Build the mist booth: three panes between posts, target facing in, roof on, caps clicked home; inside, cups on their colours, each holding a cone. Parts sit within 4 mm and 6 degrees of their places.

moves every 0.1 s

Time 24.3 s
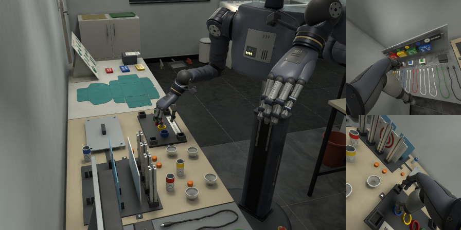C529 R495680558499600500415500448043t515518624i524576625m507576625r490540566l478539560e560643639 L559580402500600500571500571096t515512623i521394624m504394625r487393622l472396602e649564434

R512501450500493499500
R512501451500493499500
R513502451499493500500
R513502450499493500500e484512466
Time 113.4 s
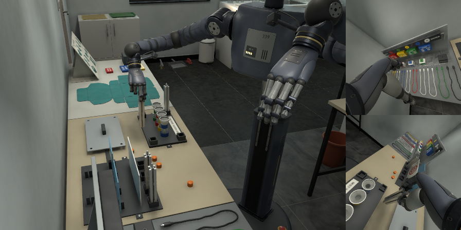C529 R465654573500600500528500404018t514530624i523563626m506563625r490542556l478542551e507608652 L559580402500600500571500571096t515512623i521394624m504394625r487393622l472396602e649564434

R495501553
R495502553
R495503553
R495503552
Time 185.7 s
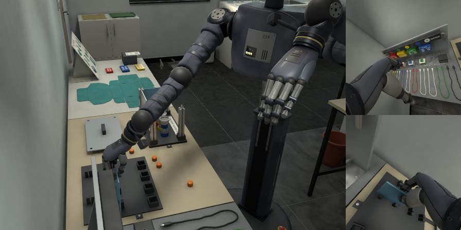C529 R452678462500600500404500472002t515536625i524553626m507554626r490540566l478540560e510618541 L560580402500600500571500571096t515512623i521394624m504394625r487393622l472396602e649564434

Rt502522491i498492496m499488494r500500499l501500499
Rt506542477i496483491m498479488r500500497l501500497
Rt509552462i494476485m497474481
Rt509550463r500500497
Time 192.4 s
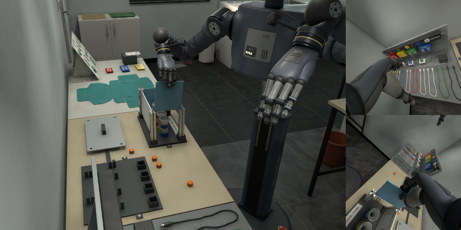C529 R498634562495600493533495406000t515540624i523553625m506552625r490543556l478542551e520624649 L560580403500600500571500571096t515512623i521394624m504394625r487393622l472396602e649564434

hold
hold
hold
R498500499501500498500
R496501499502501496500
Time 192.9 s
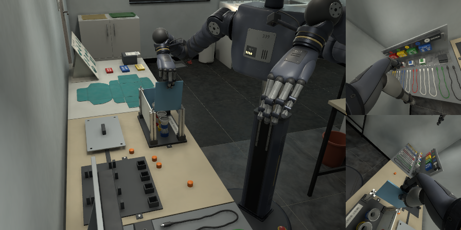C529 R497635562496600494533495406000t515540624i523553625m506552625r490543556l478542551e519624649 L560580403500600500571500571096t515512623i521394624m504394625r487393622l472396602e649564434

R494502498502501495500
R494503498501500495500
hold
R499500500
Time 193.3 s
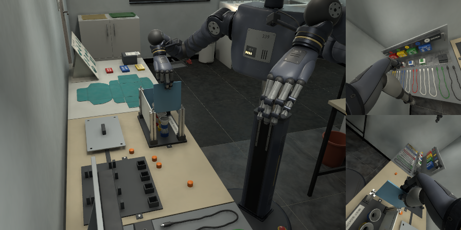C529 R496636561502600495532495405000t515540624i523553625m506552625r490543556l478542551e516623648 L559580402500600500571500571096t515512623i521394624m504394625r487393622l472396602e649564434

hold
Rt505547467i495478488
hold
hold
R500507500
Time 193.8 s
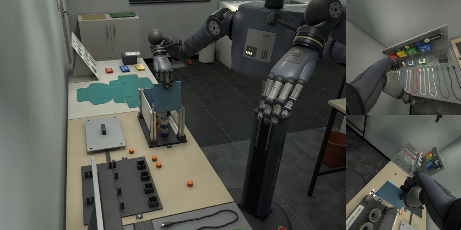C529 R496636561502600495532495405000t515540624i523553625m506552625r490543556l478542551e516623648 L559580402500600500571500571096t515512623i521394624m504394625r487393622l472396602e649564434

R501514500
R501520500
R500523500
R500525501
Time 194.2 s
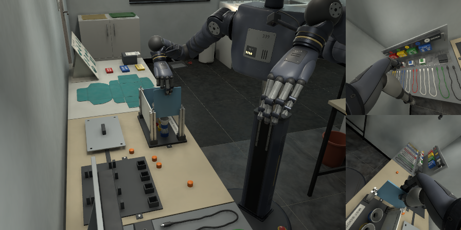C529 R496644561502600495532495405000t515540624i523553625m506552625r490543556l478542551e520625648 L560580403500600500571500571096t515512623i521394624m504394625r487393622l472396602e649564434

R500526501
R500525500
R500525500
R500525500m497471478
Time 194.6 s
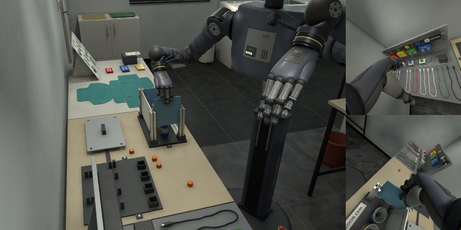C529 R496655561502600495532495405000t515540624i523553625m506552625r490543556l478542551e526628649 L559580403500600500571500571096t515512623i521394624m504394625r487393622l472396602e649564434

R500525500
R500525500e511508497
R501524500e511508497
R500519500e507506498
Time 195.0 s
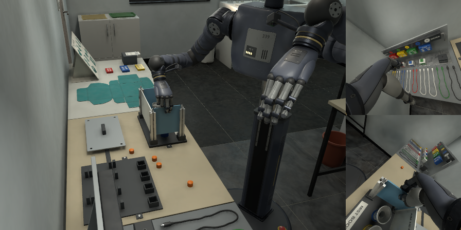C529 R496666561502600495532495405000t515540624i523553625m506552625r490543556l478542551e530631647 L559580403500600500571500571096t515512623i521394624m504394625r487393622l472396602e649564434

R500514500
R500507501
R500502500
hold
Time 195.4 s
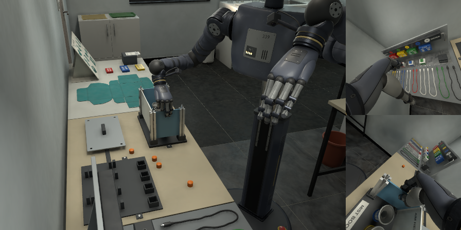C529 R496670561502600495532495405000t515540624i523553625m506552625r490543556l478542551e531632647 L560580403500600500571500571096t515512623i521394624m504394625r487393622l472396602e649564434

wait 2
Rt500527487i498488495m498484490
Rt499500500i500499500m500499500
R500501501t500499500i500501500m500501500
Rt500498500i500503500m500503500
R500501500t500498499i500504499m500504499
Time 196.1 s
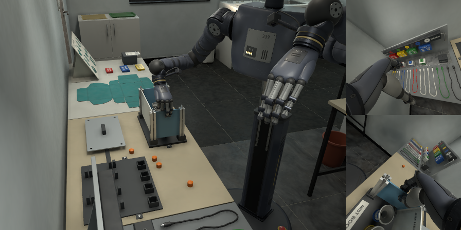C529 R496670561502600495532495405002t515537624i523555625m507554626r490543556l478542551e531632647 L560580402500600500571500571096t515512623i521394624m504394625r487393622l472396602e649564434

Rt500495500i500507500m500508500r500499502l500499501
Rt500495500m499507500r500498504l501497503
Ri500503501m499504500r500499503l501498505
Rm500501500r500499506
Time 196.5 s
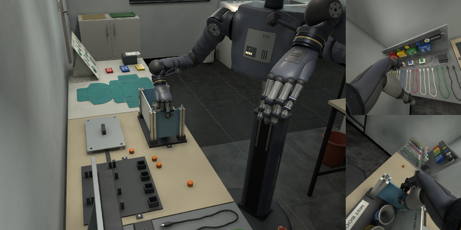C529 R496671561502600495532495405014t515533624i523561625m506561625r490541559l479539554e531632647 L559580402500600500571500571096t515512623i521394624m504394625r487393622l472396602e649564434

Rr500499505l500500502
Rr500499505l500500503
Rr500500502
Rr500500502l500500503
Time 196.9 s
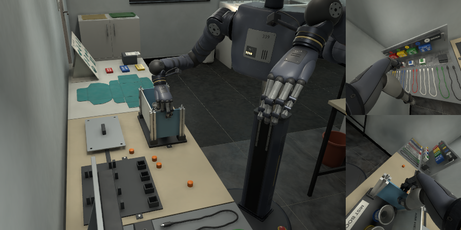C529 R496670561502600495532495405014t515532624i523561625m507562625r490540565l479539557e531632647 L559580402500600500571500571096t515512623i521394624m504394625r487393622l472396602e649564434

hold
R500497500
R500492500
R500483500
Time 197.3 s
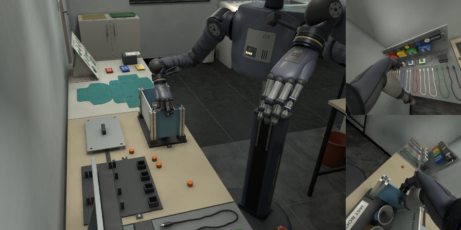C529 R496668561502600495532495405014t515532624i523561625m507562625r490540566l478539559e531632647 L560580402500600500571500571096t515512623i521394624m504394625r487393622l472396602e649564434

R500474501
R500469500
R500469500
R500473500
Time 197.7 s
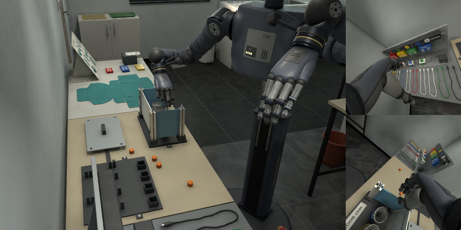C529 R496655561501600495532495405014t515532624i523561625m507562625r490540566l478539559e526629648 L560580403500600500571500571096t515512623i521394624m504394625r487393622l472396602e649564434

R500480500
R500488500
hold
hold
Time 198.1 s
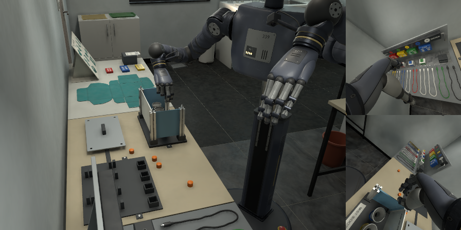C529 R496650561502600495532495405014t515532624i523561625m507562625r490540566l478539559e524627649 L560580402500600500571500571096t515512623i521394624m504394625r487393622l472396602e649564434

hold
hold
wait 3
B495500500
B483500500
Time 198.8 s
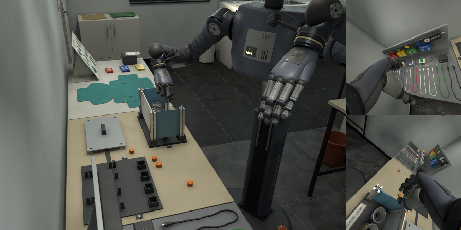C529 R496651561502600496532495405014t515532624i523561625m507562625r490540566l478539559e524627649 L560580403500600500571500571096t515512623i521394624m504394625r487393622l472396602e650564435

B468500499
R504498504 B460500497
B461500497
B471500497
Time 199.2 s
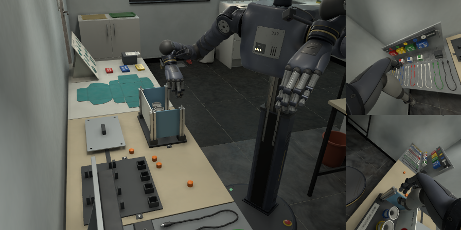C529 R509650575501600495532495406014t515532624i523561625m507562625r490540566l478539559e534627660 L574579416500600499570501571096t515512623i521394624m504394625r487393622l472396602e661564446

hold
hold
hold
hold
